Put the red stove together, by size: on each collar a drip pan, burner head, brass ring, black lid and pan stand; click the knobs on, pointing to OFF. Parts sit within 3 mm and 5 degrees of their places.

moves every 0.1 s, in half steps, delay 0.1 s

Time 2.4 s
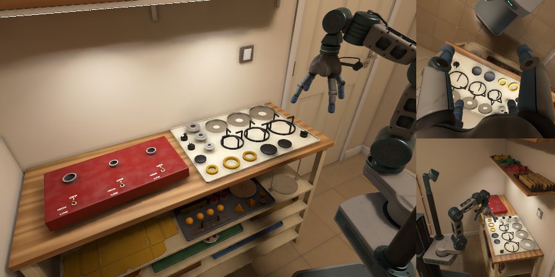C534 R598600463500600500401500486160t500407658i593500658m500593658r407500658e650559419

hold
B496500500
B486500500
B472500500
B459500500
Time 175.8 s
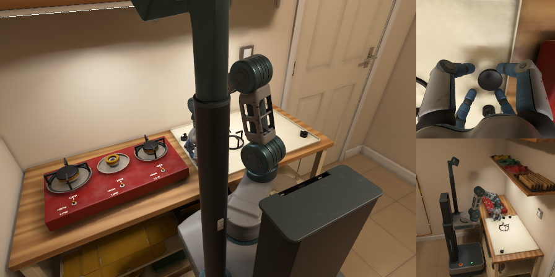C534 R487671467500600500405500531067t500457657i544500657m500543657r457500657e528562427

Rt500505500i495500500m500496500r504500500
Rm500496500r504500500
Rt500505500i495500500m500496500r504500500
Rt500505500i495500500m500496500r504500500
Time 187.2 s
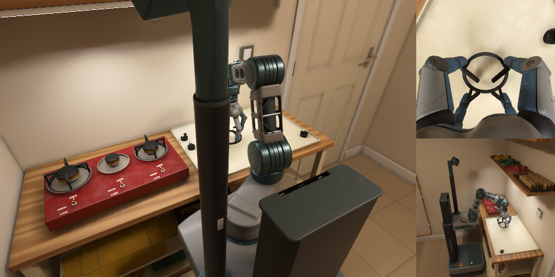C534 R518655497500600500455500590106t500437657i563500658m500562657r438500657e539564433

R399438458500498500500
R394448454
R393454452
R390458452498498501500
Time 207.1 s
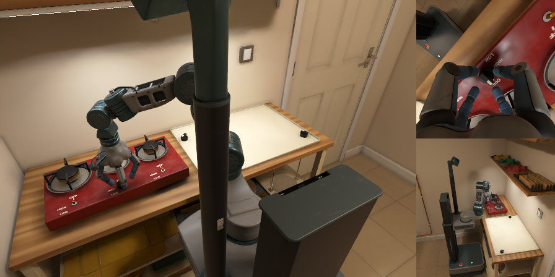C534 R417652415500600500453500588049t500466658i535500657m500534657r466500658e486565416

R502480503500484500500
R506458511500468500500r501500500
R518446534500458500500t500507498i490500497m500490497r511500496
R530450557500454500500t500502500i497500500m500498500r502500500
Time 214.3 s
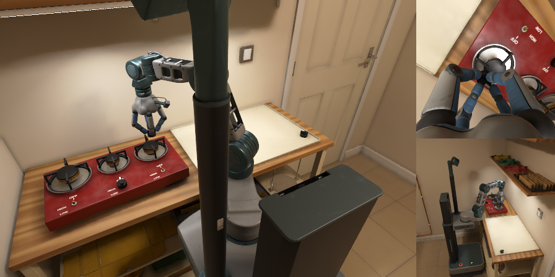C534 R433635467500600501405500468029t500475655i515500657m500523655r480500658e497566431

R424490397500560500500
R424492397500560500500
R422494398498560501500
R422496398498560501500
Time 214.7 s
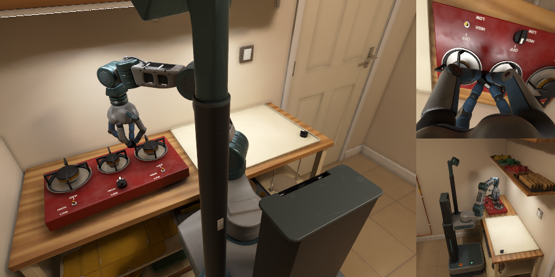C534 R417632445500600501401500511029t500475655i515500657m500523655r480500658e487566424

R425500399498558501500
R424502397500556500500
R424504397500554500500
R425508399498552501500
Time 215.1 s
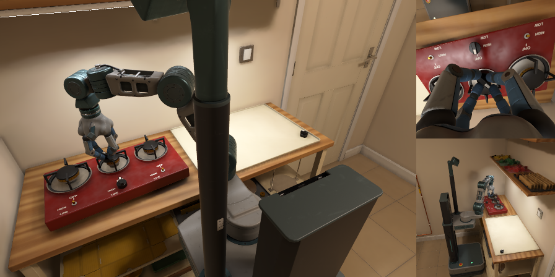C534 R403632426500600500411500546029t500475655i515500657m500523655r480500658e473568417

R430510405500548503500
R437514415500544503500
R448516429500540500500
R460520445500536500500
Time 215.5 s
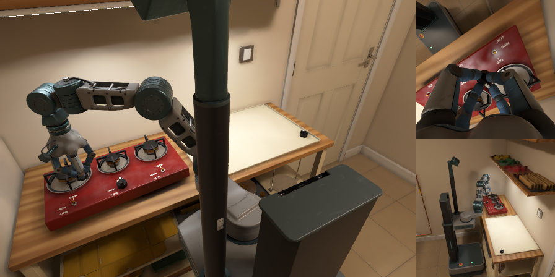C534 R388634405500600500433500575029t500475655i515500657m500523655r480500658e458572407

R474520465500522503500
R485518479
R494512492
hold
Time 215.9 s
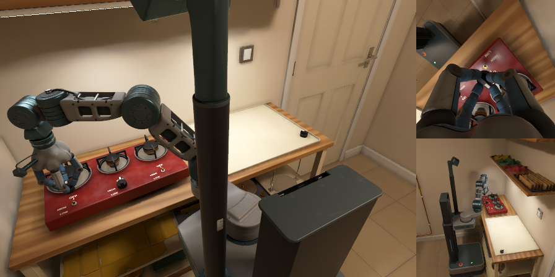C534 R380638395500600500451500587029t500475655i515500657m500523655r480500658e452574402

hold
R500498500
hold
hold
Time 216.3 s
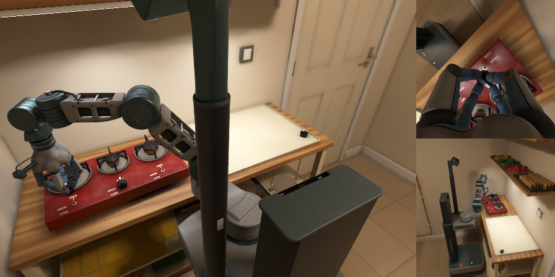C534 R380639394499600500450500587029t500475655i515500657m500523655r480500658e452574402

hold
R500512500503502498500
R499524498505504494500
R498536497e488516491
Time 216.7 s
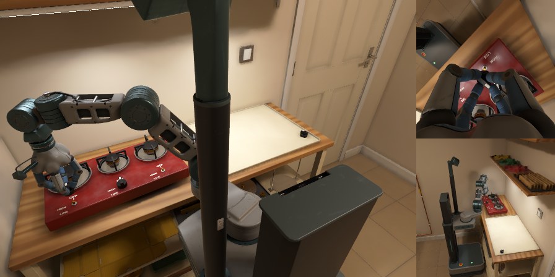C534 R380640394501600501451499587029t500475655i515500657m500523655r480500658e451575402

R500538500502502499500e498514504
R502534503
R500526500
R499520498
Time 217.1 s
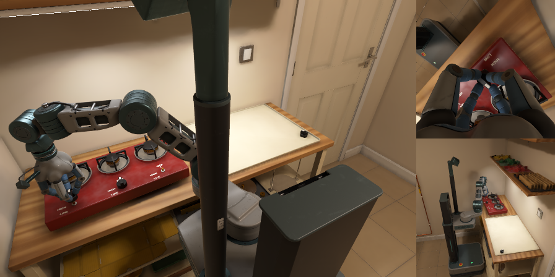C534 R379648394502600502452499588029t500475655i515500657m500523655r480500658e450577401

R501512502
R501508502
R500508500
R500510500
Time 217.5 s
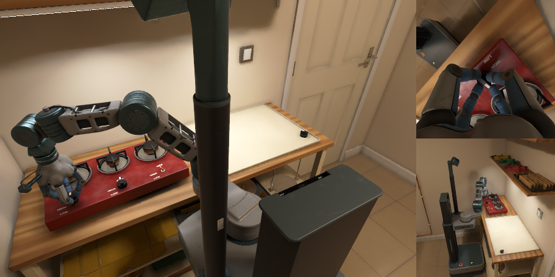C534 R379650394502600502452499588029t500475655i515500657m500523655r480500658e449578401

R501510502
R501508502
R500508500
hold
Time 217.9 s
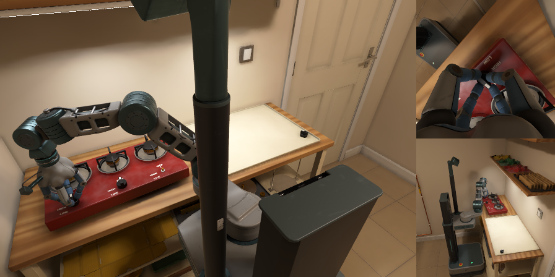C534 R379652394502600502452499588029t500475655i515500657m500523655r480500658e449578401

hold
R500510500t500530482i454500458m500458469r549500459
R500518500t500535476i449500447m500453459r553500448
R500524500i449500446m500452458r554500447
R500528500
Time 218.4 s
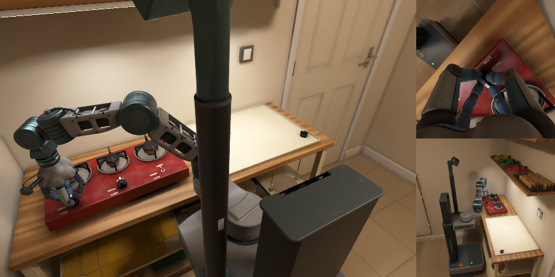C534 R379653394501600502452499588028t500475655i514500657m500523655r480500658e449578402

R501532502
R500534500
hold
hold
R500526500
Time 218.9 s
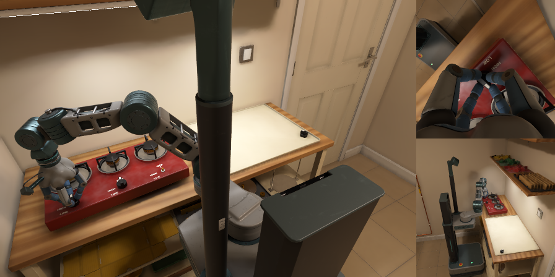C534 R379653394501600502452498588028t500475655i514500657m500523655r480500658e449578402

R500516500
R500506500
R501498502
hold
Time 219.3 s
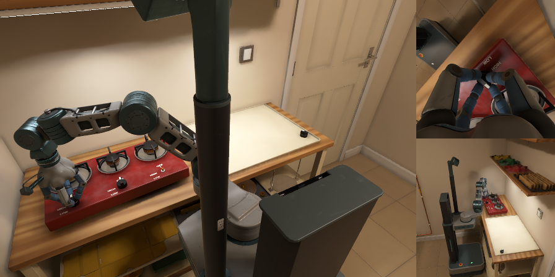C534 R379653394501600502452499588028t500475655i514500657m500523655r480500658e449578402

R501496502
hold
hold
R500500500500500500500
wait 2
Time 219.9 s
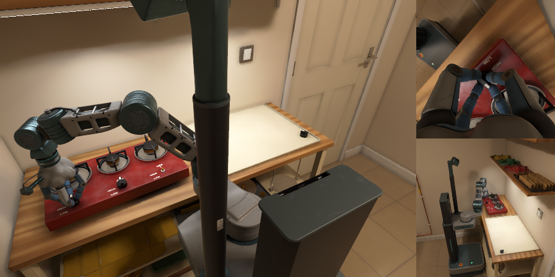C534 R379653394501600502452499588028t500475655i514500657m500523655r480500658e450578402

hold
Rt500523488i463500472m500467479r539500473
R500498500t500504499i493500497m500494498r508500497
R500496500t500498500i502500500m500502500r498500500
R500496500502500499500t500497500i504500500m500503500r496500500
Rt500497500i504500500m500503500r495500500
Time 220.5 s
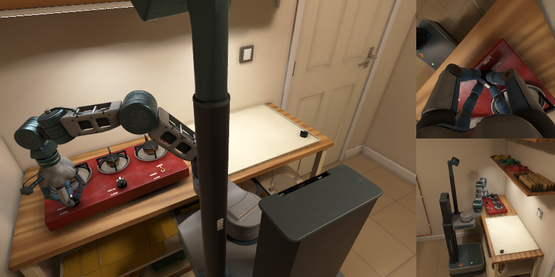C534 R379653394501600502452499588032t500473656i515500657m500524656r480500658e450578402

Rt500499499
Rt500499500i503500500m500501500r497500500
Rt500500501i512500500m500501501r494500500
Rm500502501
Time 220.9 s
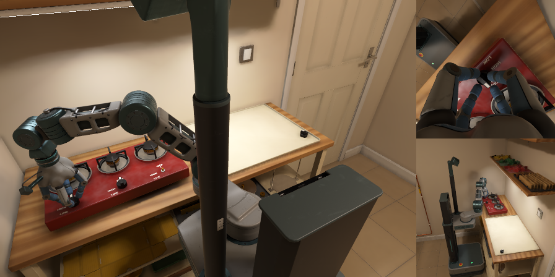C534 R379652394501600503452498588037t500471655i519500657m500527656r475500658e450578401

Rt500500501
Rt500499501m500502501
Rm500502501
Ri501500500
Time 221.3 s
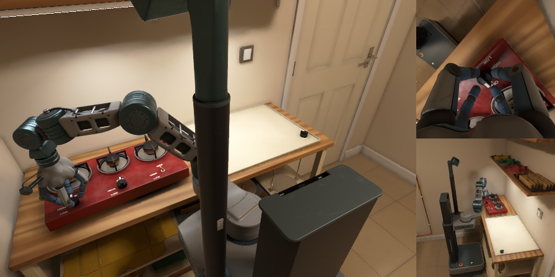C534 R379652394502600503452498588041t500470657i530500657m500530657r470500658e449578401

R503500500t500498500i502500500m500503500r498500499
R511488504m500502500
R524472512500498500500
R552468526
R581476539499496498500
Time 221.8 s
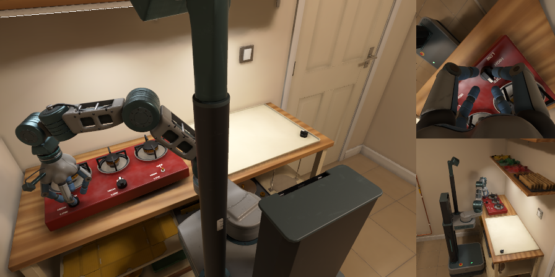C534 R383649396501600503451498587044t500468657i532500657m500532657r468500657e452576402

R602484551
R612488557500496500500
R614492557
R616494556499498498500
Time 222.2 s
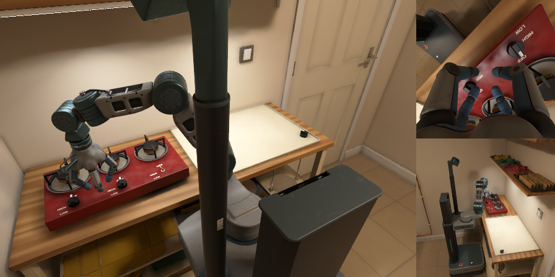C534 R404646406501600503449498586045t500468657i532500657m500532657r468500657e471568410

R614494557499496498500
R614496557499496498500
R616496556499496498500
R614498557
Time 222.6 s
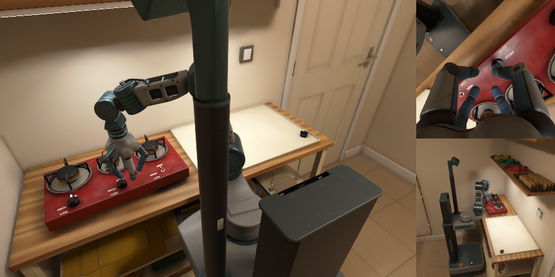C534 R428645418501600502447498585045t500468657i532500657m500532657r468500657e495562416

R614498557499496498500
R613500556
R613500556500496497500
R613500556500496497500
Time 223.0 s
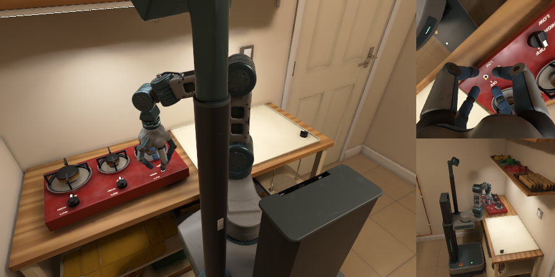C534 R452645430500600502445499584045t500468657i532500657m500532657r468500657e518560418

R614500557499496498500
R614502557499496498500
R614502557499496498500
R613502556502496499500
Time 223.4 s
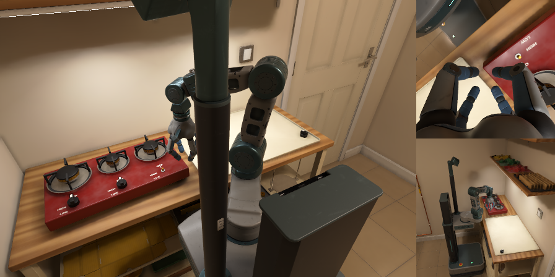C534 R476645442501600501442499582045t500468657i532500657m500532657r468500657e538561414

R615502554502496499500
R613502556
R613502558499496498500e527496470
R613504558
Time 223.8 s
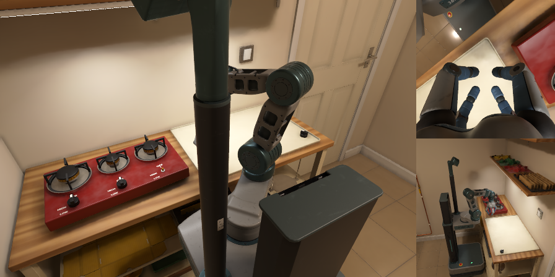C534 R500645453500600501440499580045t500468657i532500657m500532657r468500657e550562405

R614504557502496499500
R612504557502496499500
R612504557502496499500
R614506557500496497500
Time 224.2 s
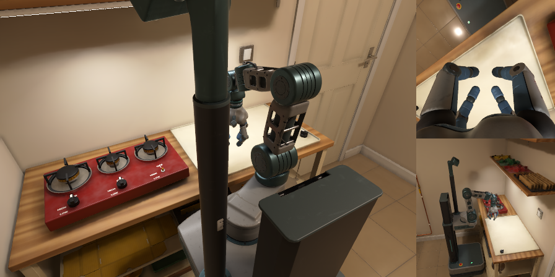C534 R521646464500600501438499578045t500468657i532500657m500532657r468500657e552561401

R614506557500496497500
R613506558502496499500
R614506560
R613506558502498499500
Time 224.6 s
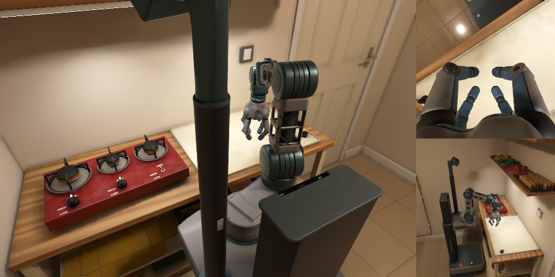C534 R548647477500600500435500576045t500468657i532500657m500532657r468500657e553560407

R611508560502496499500
R611508560502496499500
R614510560500496497500
R612510561
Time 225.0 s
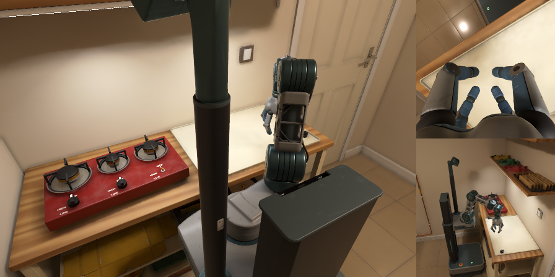C534 R572649489499600500433500574045t500468657i532500657m500532657r468500657e558562419

R611512560502498499500e552538566
R611514560502498499500
R606516556502498499500
R592516554502498499500
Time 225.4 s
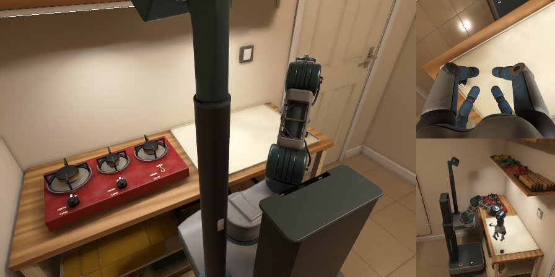C534 R596652500499600500431500573045t500468657i532500657m500532657r468500657e569570433

R576516546502496499500
R563516535
R543518528
R527516520
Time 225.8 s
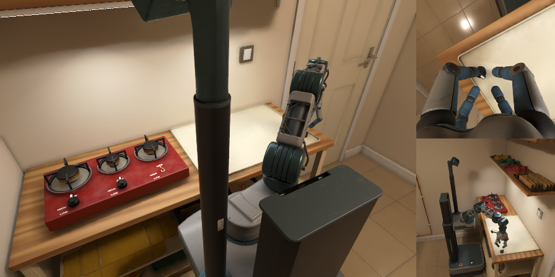C534 R612655508499600500430500571045t500468657i532500657m500532657r468500657e578581444

R513512510
hold
hold
hold
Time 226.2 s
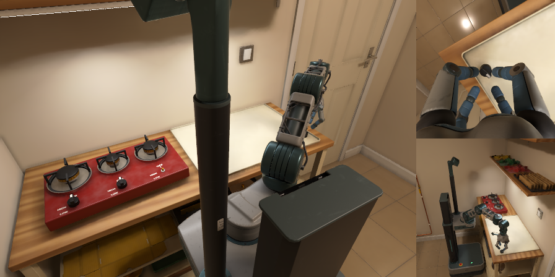C534 R615657510500600500430500571045t500468657i532500657m500532657r468500657e580584447

hold
hold
hold
R498498501
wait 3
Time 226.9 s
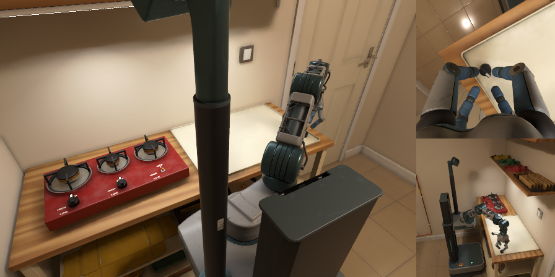C534 R614657510500600500430500571045t500468657i532500657m500532657r468500657e579584447

R500518500500498500500
R500538500500496500500
R500546500500494500500
R500540500
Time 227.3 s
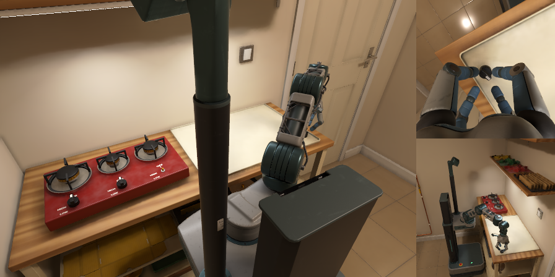C534 R614662510500600500429500570045t500468657i532500657m500532657r468500657e580585448

R500532500t500506498i490500497m500491497r509500497
R500524500t500502500i498500500m500498500r502500500
R500512500t500508497i487500495m500487495r512500496
Rt500498501i502500501m500502501r498500501
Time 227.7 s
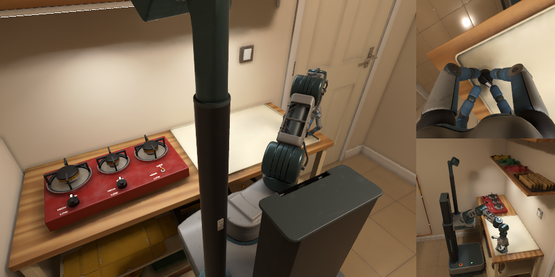C534 R614668510500600500428500569037t500471656i527500656m500527656r472500656e580586449

Ri504500502m500504502r497500502
Rt500496502i501500503r499500503
hold
Ri495500500r504500500
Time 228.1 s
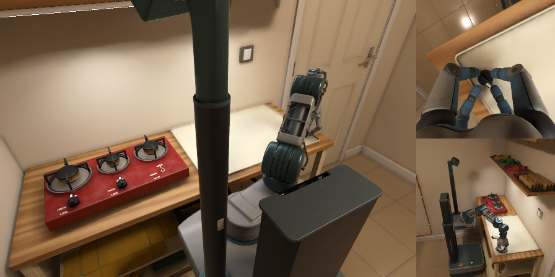C534 R614668510500600500428500569040t500470657i528500657m500529657r472500657e580586449

Ri494500500r506500500
Ri494500500r506500500
Ri495500500r505500500
Ri494500500r506500500
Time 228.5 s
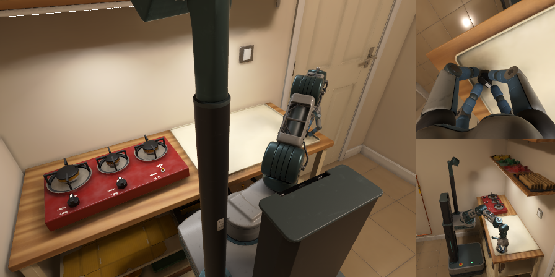C534 R614668510500600500428500569042t500469658i521500658m500530658r478500658e580586449

Ri499500500r506500500
Rr506500500
Ri501500499r507500499
Rr507500499
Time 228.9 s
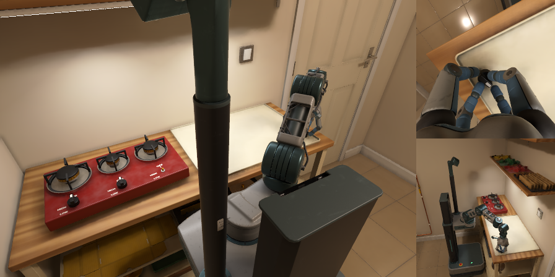C534 R614668510500600500428500569042t500469658i519500658m500530658r484500658e580586449

Rt500502500i497500499m500498500r503500499
Rt500511496i483500492m500484494r515500491
Rt500519492i470500483m500471486r527500482
Rt500523488i462500474m500466479r536500473
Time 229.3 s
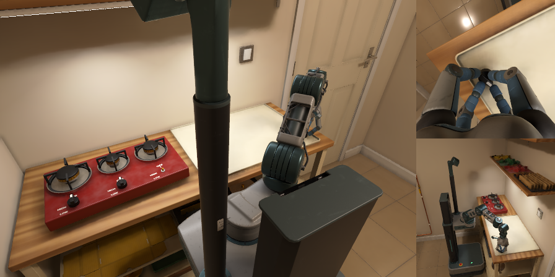C534 R614668510500600500428500569035t500472657i520500658m500526657r485500658e580586449

Rt500521489m500470481
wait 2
R496478498
R486456495
R456446480
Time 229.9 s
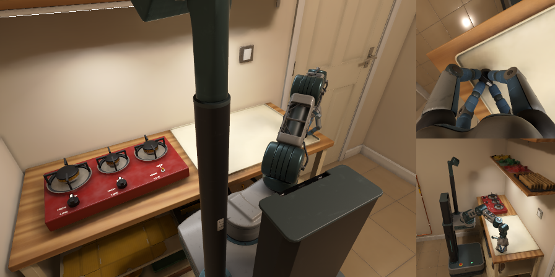C534 R614668510500600500428500569029t500474656i520500658m500523656r485500658e580586448

R424454464500502500500e462442451
R401460454500504500500e452438438
R392464448500506500500e448442434
R385470446498506501500
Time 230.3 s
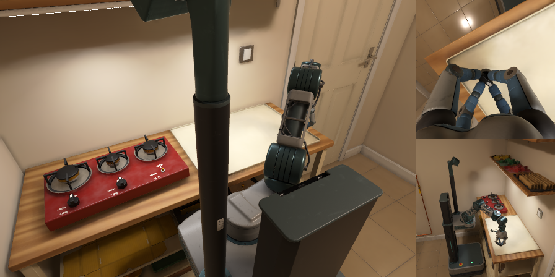C534 R603658505500600501428500570029t500474656i520500658m500523656r485500658e572575439

R382472445498504501500
R384474447498506501500
R384474447498506501500
R381476446498506501500
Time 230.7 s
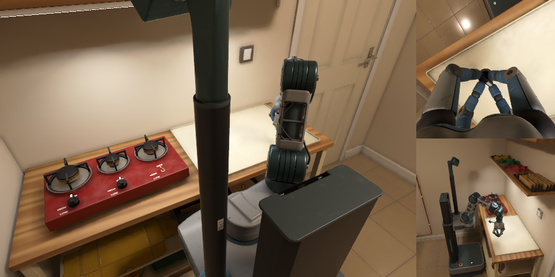C534 R580651494501600501431500572029t500474656i520500658m500523656r485500658e561565424

R382478445498506501500
R381480446498506501500
R381480446497506502500e484492452
R381480446497506502500
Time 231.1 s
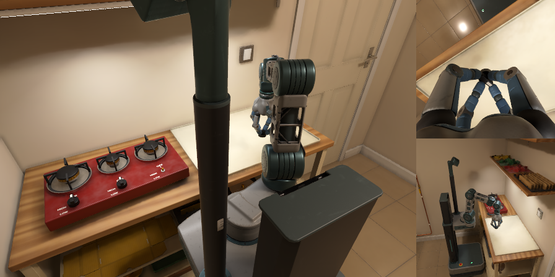C534 R552646481501600501435500576029t500474656i520500658m500523656r485500658e553561411

R382480445498508501500
R381482446498508501500
R381482446498506501500
R382484445500506503500
